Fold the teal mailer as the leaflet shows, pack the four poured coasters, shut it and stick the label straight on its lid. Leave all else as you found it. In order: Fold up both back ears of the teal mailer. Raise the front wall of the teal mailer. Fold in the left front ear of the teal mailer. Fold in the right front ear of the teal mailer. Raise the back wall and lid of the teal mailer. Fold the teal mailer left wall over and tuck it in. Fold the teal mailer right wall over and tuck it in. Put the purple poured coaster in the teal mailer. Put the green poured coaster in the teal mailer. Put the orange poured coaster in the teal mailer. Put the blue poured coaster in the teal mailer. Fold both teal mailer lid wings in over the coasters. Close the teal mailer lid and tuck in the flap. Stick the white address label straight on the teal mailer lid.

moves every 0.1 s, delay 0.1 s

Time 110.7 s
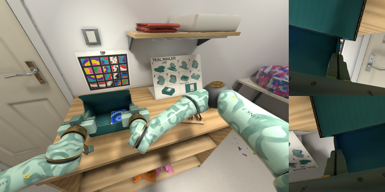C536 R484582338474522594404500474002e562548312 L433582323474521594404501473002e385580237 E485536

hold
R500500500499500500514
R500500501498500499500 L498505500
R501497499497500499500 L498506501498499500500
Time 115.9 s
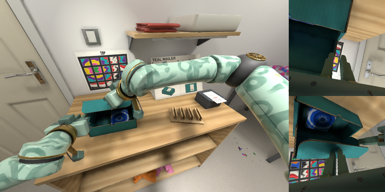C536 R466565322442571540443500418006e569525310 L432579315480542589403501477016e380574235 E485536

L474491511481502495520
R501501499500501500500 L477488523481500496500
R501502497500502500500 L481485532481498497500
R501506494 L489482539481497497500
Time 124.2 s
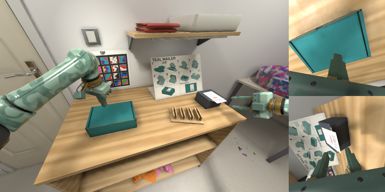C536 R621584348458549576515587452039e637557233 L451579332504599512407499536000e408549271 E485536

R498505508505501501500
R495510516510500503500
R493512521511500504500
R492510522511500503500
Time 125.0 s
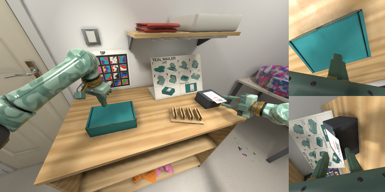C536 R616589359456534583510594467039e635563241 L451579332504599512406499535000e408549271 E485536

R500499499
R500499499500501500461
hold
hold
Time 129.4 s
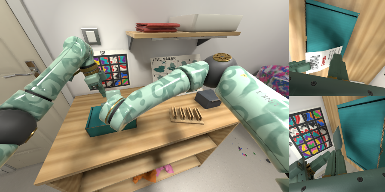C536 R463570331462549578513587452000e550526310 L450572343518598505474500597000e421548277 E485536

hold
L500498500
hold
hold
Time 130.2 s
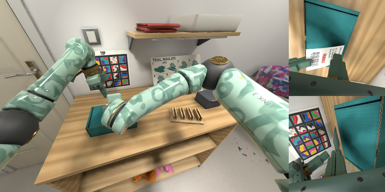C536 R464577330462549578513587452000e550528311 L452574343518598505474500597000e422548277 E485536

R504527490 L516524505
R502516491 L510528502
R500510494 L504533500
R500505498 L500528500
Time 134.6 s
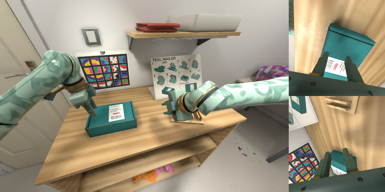C536 R523578328466573559519567428030e614530290 L441578321511599507464498593040e399555264 E485536

L464485481496495502500e475477481
L478491488497497502500e485485488
hold
L500500499
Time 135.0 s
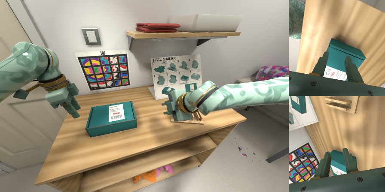C536 R523578328466573559519567428030e614530290 L430574315509600503458501591040e389546257 E485536

hold
L500499499
hold
hold
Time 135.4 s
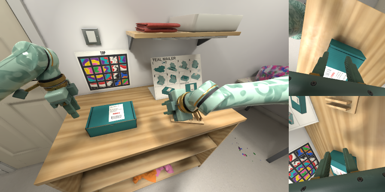C536 R523578328466573559519567428030e614530290 L430574314508600502458501591040e388546257 E485536

hold
hold
hold
hold
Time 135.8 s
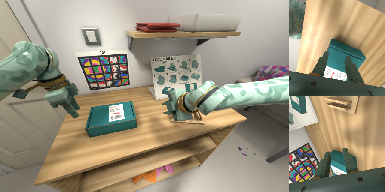C536 R523578328466573559519567428030e614530290 L430574314508600502458502591040e388546257 E485536

hold
hold
hold
hold
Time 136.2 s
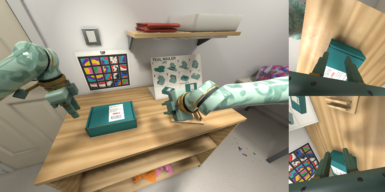C536 R523578328466573559519567428030e614530290 L430574314508600502458502591040e388546257 E485536

done
